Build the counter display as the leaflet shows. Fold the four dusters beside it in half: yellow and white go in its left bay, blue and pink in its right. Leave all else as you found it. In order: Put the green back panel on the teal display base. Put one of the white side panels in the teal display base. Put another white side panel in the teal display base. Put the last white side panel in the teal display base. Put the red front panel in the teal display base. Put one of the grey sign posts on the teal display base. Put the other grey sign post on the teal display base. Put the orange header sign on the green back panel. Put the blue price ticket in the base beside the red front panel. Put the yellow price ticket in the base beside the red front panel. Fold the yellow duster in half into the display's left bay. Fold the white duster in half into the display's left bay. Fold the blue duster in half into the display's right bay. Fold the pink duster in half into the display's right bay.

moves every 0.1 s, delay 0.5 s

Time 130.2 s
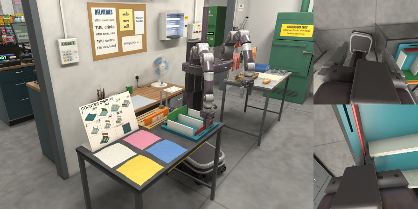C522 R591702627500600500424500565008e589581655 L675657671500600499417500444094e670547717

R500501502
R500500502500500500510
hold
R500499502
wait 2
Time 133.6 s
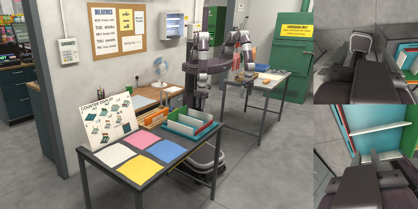C522 R578668642499600499424500565030e580545667 L675658671500600500417500444094e670547717

R469490539
R469490539
R469489539
R469489538
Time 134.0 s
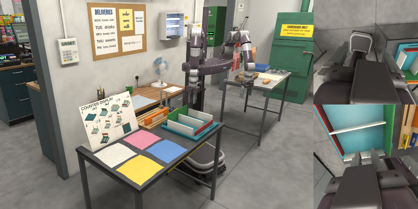C522 R565664659499600499424500565030e569538674 L675658671500600500417500444094e670547717

R468489538501500500500
R468489539
R468489539500500500500
R467490538
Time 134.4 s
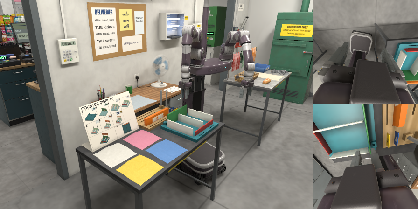C522 R552660676500600499424501565030e557534684 L675658671500600500417500444094e670548717

R468492538
R469496537
R474502532
R480507524
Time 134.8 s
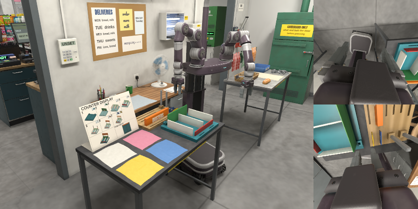C522 R539656692500600499424501565030e545530698 L675658671500600500417500444094e670548717

R486507516
R492505510
R496501505
hold
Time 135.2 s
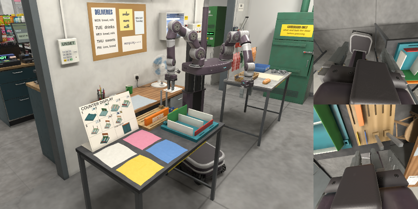C522 R527654708500600498424501565030e533528712 L675658671500600500417500444094e670548717

hold
hold
R500504501
R500509501
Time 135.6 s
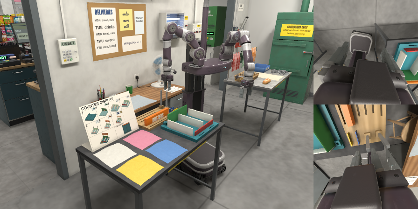C522 R521657716500600499424501565030e528531718 L675657671500600500417500444094e670548717

R500515501
R500522502
R500529502
R500532502500499501500
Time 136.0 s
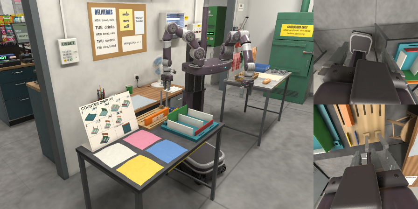C522 R520657716500600499424500565030e528531719 L675658671500600500417500444094e670548717

R500530502
R500525502
R500517501
R500510501
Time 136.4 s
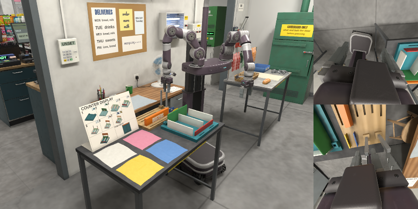C522 R520664716500600499424500565030e528538719 L675658671500600500417500444094e670548717

R501504501
hold
hold
R500499501
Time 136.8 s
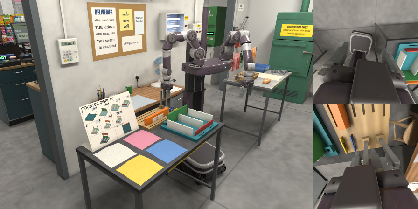C522 R519677717499600499424500565030e528551719 L675658671500600499417500444094e670548717

R500499501500500500470
hold
hold
hold
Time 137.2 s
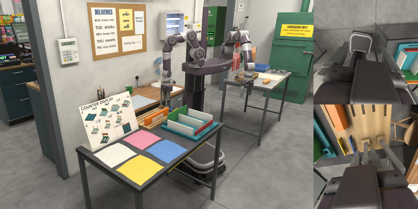C522 R519680717499600499424500565030e529554719 L675658671500600500417500444094e670548717

hold
hold
R501496501
R501490501
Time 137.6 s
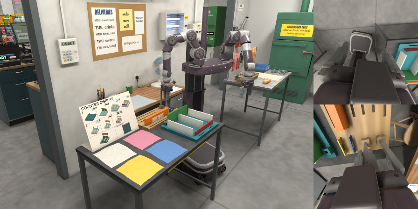C522 R519680717499600499424500565011e528554719 L675658671500600500417500444094e670548717

R501481501
R500474501
R500467501
R500463501
R500464500
R501468499
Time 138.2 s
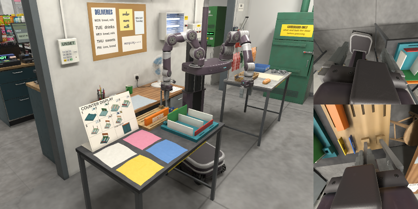C522 R519678717499600499424500565011e529552719 L675658671500600500417500444094e670548717

R501475494
R500485487501500500500
R500493482
R500495480
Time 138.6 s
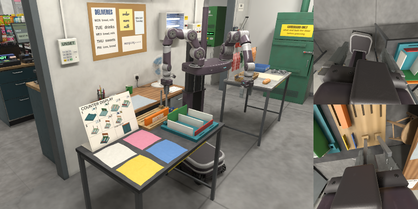C522 R519665717499600499424499564011e529539719 L675658671500600500417500444094e670548717

R500496473e508499482
R499498462e512503475
R499498451
R499499448
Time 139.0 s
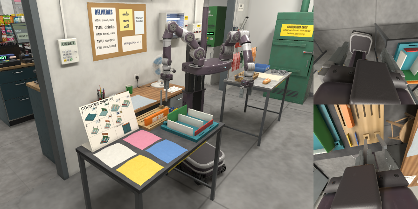C522 R519654714499600500424499565011e529528716 L675657671500600499417500444094e670548717

R498500450499501500500
R498500451
R498499451
R498499451
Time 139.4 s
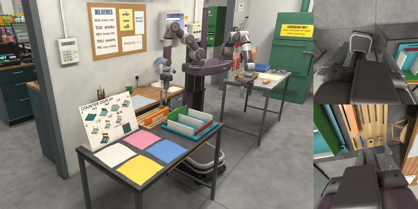C522 R518653702499600501424499565011e532528708 L675658671500600499417500444094e670548717

R497499451
R497499452499501500500
R497504455
R498513461
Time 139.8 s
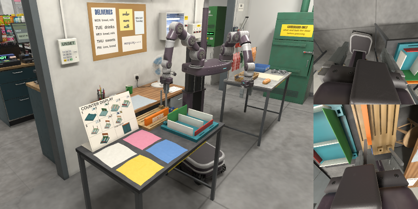C522 R517653680499600501424499565011e537530694 L675658671500600500417500444094e670548717

R498521471
R498525484
R499523494
R500516499
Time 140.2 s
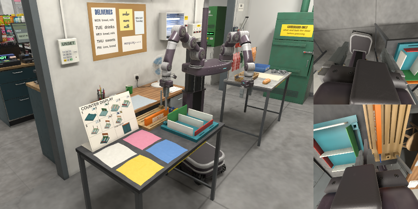C522 R516652658500600500424499565011e541535684 L675658671500600499417500444094e670548717

R500508501
R500502501
hold
hold
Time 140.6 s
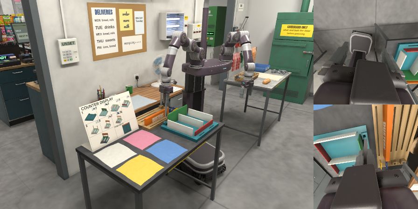C522 R516660645500600500424500565011e540546676 L675658671500600500417500444094e670548717

R500502501
R500505501
R501507500
R501507500
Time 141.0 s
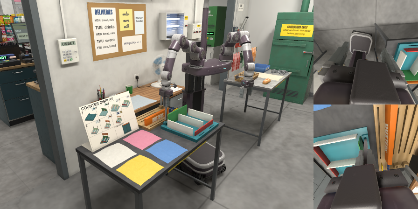C522 R516665644499600500424500566011e539550674 L675658671500600500417500444094e670548717

R501506501
R500505501
R500505501
R500505502
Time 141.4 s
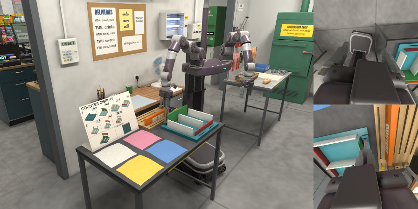C522 R515667644500600500424500566011e539551674 L675658671500600500417500444094e670548717

hold
hold
hold
R501501501
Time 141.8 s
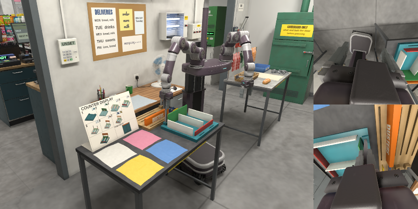C522 R516670643500600500424500566011e539553673 L675658671500600500417500444094e670548717

R501504501
R500506502
R500505502
R500502501
hold
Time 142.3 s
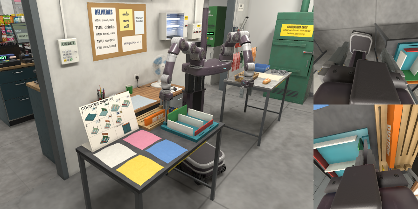C522 R516671643499600500424500566011e538555672 L675658671500600500417500444094e670548717

hold
hold
R500501502
R500504501
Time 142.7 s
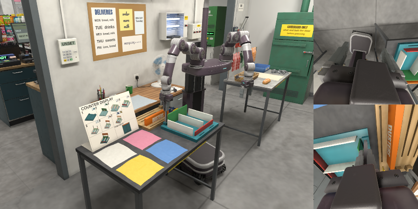C522 R516674643499600500424500566011e538557672 L675658671500600500417500444094e670548717

R500506501
R501505502
hold
R500499501
R500499501
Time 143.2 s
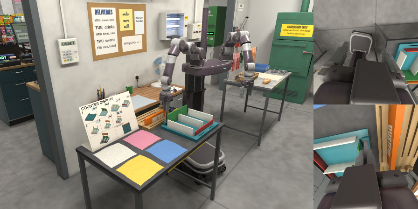C522 R516674643499600500424500566011e538557672 L675658671500600500417500444094e670548717

hold
hold
R500501501
R500504501
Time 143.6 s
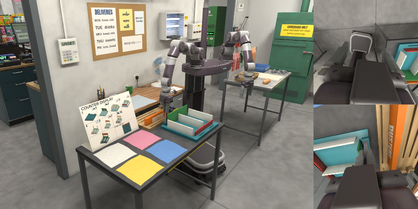C522 R516677643499600500424500566011e537559671 L675658671500600500417500444094e670548717

R501505502
R501504502
R500502501
R500500501
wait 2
